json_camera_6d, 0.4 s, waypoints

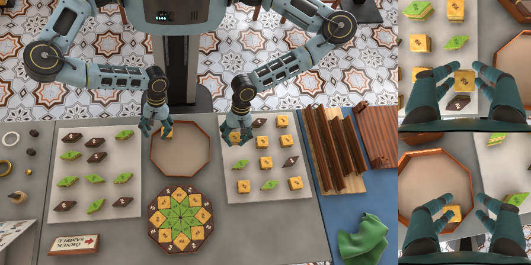R -154 -2 1057, -9 73 68, -99 -14 1, 41, tips 19 -28 131, 19 29 131, -19 29 131, -19 -29 131. L 129 26 1049, -3 73 68, -100 3 -7, 20, tips 19 20 129, 19 -15 128, -19 -27 131, -19 27 131. Base. Camera 1808, 6 -41 -91
{"right": {"position": [-0.154, -0.002, 1.057], "rotation": [-0.098, 0.675, -0.731, -0.991, -0.135, 0.008], "gripper": 0.041, "thumb": [0.019, -0.028, 0.131], "index": [0.019, 0.029, 0.131], "middle": [-0.019, 0.029, 0.131], "ring": [-0.019, -0.029, 0.131]}, "left": {"position": [0.129, 0.026, 1.049], "rotation": [0.072, 0.680, -0.729, -0.997, 0.027, -0.073], "gripper": 0.020, "thumb": [0.019, 0.020, 0.129], "index": [0.019, -0.015, 0.128], "middle": [-0.019, -0.027, 0.131], "ring": [-0.019, 0.027, 0.131]}, "base": [0.000, 0.000, 0.000]}

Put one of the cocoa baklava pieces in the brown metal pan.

{"right": {"position": [-0.317, 0.015, 1.036], "rotation": [-0.487, 0.533, -0.692, -0.832, -0.523, 0.183], "gripper": 0.035, "thumb": [0.019, -0.026, 0.131], "index": [0.019, 0.027, 0.131], "middle": [-0.019, 0.027, 0.131], "ring": [-0.019, -0.027, 0.131]}, "left": {"position": [0.032, 0.004, 1.050], "rotation": [0.021, 0.682, -0.731, -0.999, -0.021, -0.048], "gripper": 0.019, "thumb": [0.019, 0.020, 0.129], "index": [0.019, -0.015, 0.128], "middle": [-0.019, -0.014, 0.128], "ring": [-0.019, 0.014, 0.128]}, "base": [0.000, 0.000, 0.000]}
